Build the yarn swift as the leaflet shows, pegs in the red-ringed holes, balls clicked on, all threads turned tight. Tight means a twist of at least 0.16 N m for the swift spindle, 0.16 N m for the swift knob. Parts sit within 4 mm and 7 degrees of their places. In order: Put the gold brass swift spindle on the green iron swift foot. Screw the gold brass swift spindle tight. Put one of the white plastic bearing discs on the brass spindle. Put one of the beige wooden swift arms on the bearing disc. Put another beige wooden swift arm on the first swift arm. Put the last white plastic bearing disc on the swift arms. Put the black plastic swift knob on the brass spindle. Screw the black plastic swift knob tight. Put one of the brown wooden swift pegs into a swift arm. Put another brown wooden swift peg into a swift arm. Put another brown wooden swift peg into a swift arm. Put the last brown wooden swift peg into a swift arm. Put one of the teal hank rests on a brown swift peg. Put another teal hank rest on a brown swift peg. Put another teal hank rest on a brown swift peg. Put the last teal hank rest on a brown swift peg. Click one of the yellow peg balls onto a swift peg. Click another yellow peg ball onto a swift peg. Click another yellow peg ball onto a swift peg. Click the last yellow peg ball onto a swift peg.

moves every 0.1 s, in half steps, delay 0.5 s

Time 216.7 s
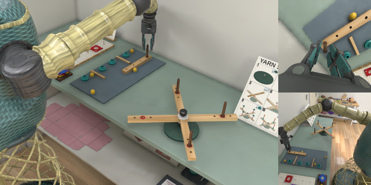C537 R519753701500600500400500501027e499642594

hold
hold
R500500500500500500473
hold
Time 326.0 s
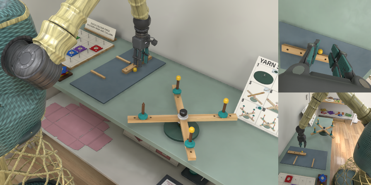C537 R507754663500600499437499422038e484596598

R502498498
hold
hold
R498500500
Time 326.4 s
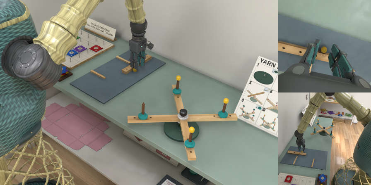C537 R504761668500600500435500424038e481604605

hold
hold
hold
R500500498
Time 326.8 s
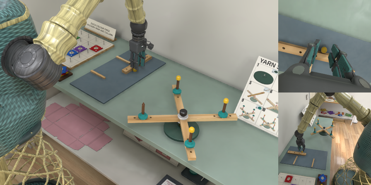C537 R504761668500600500435500424038e481603605

hold
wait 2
R500520498
R501538496
R501538496
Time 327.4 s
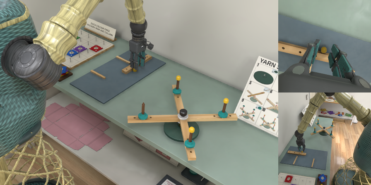C537 R504761668500600500435500424038e481603605

R500528498
R498514500
hold
hold
hold
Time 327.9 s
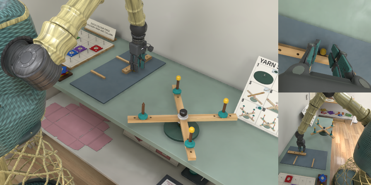C537 R504766667500600500435500424038e483608607

R500500500500500500462
hold
hold
hold
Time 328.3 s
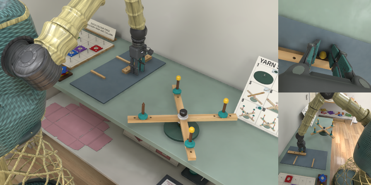C537 R504769667500600500435500424038e483609608

hold
hold
hold
hold
R499480496
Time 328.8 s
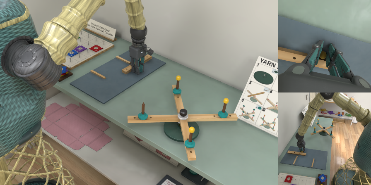C537 R504769667500600500435500424020e483609608

R499460490
R502440474
R501430454500500500500
R502432432
R502444415
R503456406
R504464400
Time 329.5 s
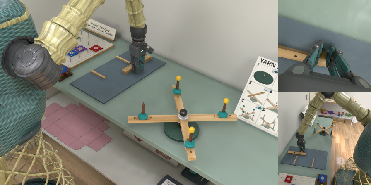C537 R504764665500600500435500424020e482602604

R505468396
R505468396
R505470396
R503472395
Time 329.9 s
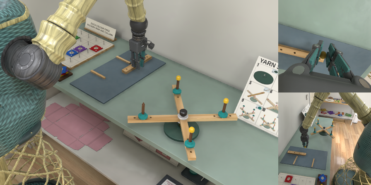C537 R504751652500600501435501424020e482591594

R505472398
R505472398
R505470398
R503470397
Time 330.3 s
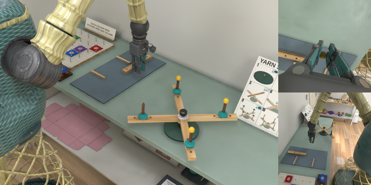C537 R505743627500600501435501424020e484576576

R503470397e490464432
R505472396
R505472398
R505472398
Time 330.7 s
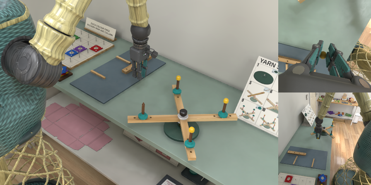C537 R506738607500600501435501424020e484570565

R504476400
R503480406
R503490420
R503500438
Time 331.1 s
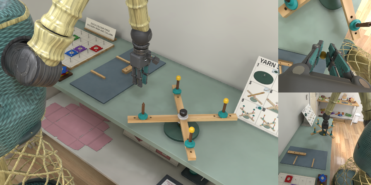C537 R506731582500600501435501424020e483560543

R504508460
R503508478
R501504490
hold
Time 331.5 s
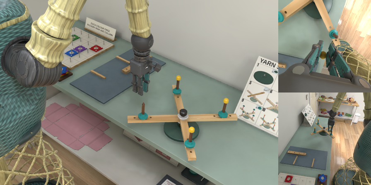C537 R507726560500600501435501424020e481555526

hold
hold
hold
hold
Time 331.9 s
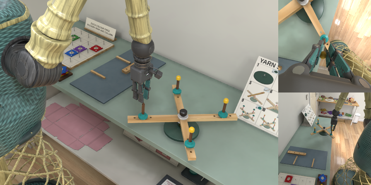C537 R507728552500600500435500424020e482555524

R509502495
R519504493
R525506492
R523506491
R517510492
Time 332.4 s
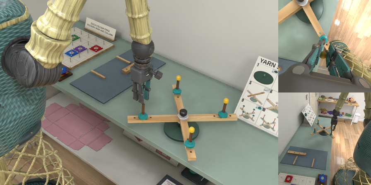C537 R507727552500600500435500424020e482555525

R509514495
R505514497
R502512500
R498510500
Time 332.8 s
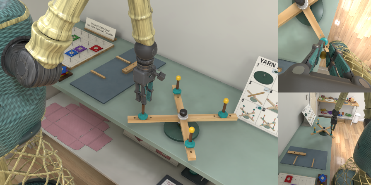C537 R511729550500600500435500424020e485557522

R498512500500500498500
R496514499501500494500
R492514501501500492500
R490514501499500490500
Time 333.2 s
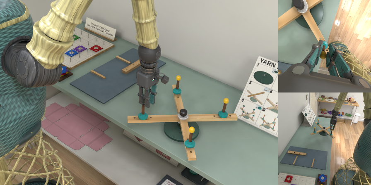C537 R514731549500600500435500424020e488559524

R492514501499500490500
R496516501
R500518500
R502520498
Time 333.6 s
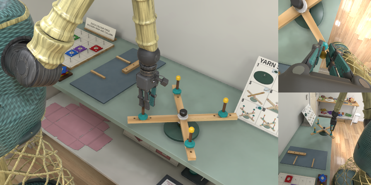C537 R513734549503600500435502424020e488560531

R502520498
R502518500
R502512502
hold
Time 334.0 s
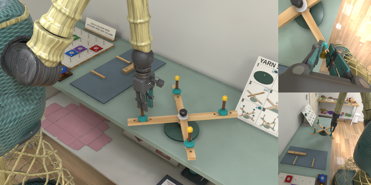C537 R511737550508600500436505424020e487561540

hold
R502504500
R502498500
R504492499499500504500
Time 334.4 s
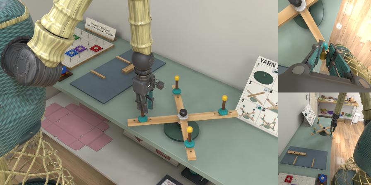C537 R512738549507600501436505424019e488562541

R506488499499500508500
R506490499499500506500
hold
hold
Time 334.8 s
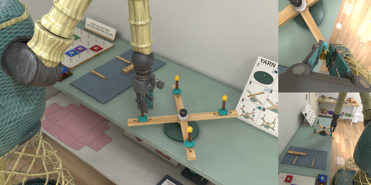C537 R512738550507600501436505424019e488562541

hold
hold
R500500500500500500515
hold
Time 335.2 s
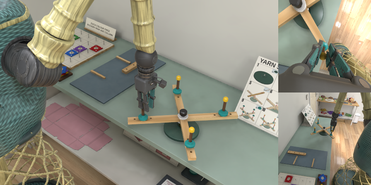C537 R513736549503600500435502424019e489561533

hold
hold
hold
hold
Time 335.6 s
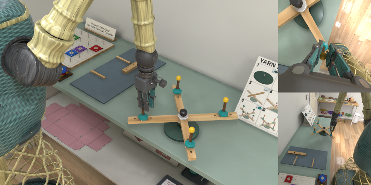C537 R513736549503600500435502424019e489561533

hold
R498484500
R498464500
R498438500500500502500
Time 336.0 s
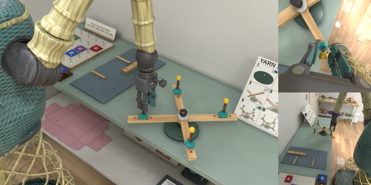C537 R513736549503600500435502424034e489561533

R500422500
R504412499
R510410499500500502500e434466414
R518420499e427466473
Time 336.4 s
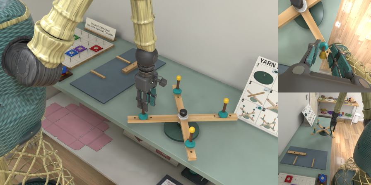C537 R513734549503600500435502424034e488560531

R525432497500500502500e419466543
R536442499e430474563
R551448497500500502500e460488541
R560460492e492498513
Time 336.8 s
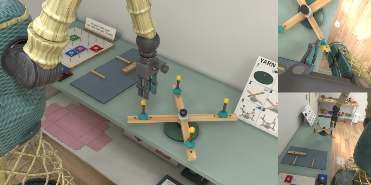C537 R514714549502600500435502424034e472550509

R560476488
R550488493
R531494498
R516498500498500500500
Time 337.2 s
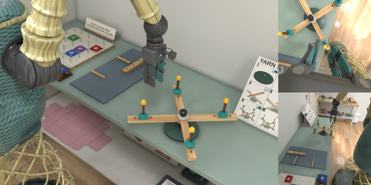C537 R520701549501600500435501424034e460545516

R506500501
hold
R500500498
R498498498
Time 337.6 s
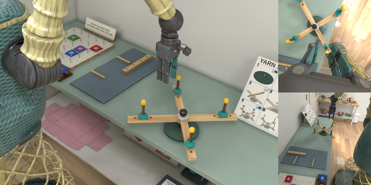C537 R532697547500600501435500424034e462546516

R498498500
hold
hold
hold
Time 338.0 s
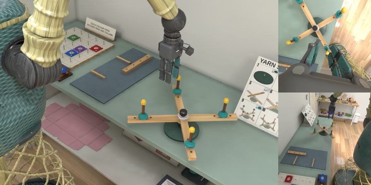C537 R533697546500600500435500424034e463546516

hold
hold
hold
hold
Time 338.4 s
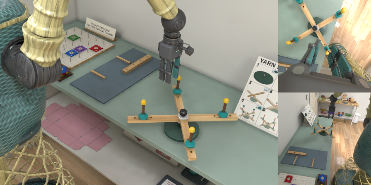C537 R533696546500600500435500424034e463546516

hold
hold
hold
hold
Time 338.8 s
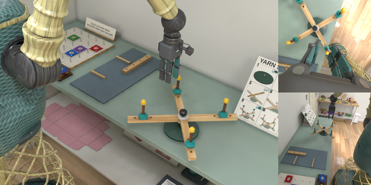C537 R533696546500600500435500424034e463546516

hold
hold
hold
hold
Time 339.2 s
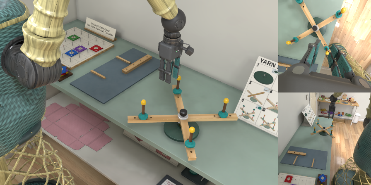C537 R533696546500600500435500424034e463546516

done
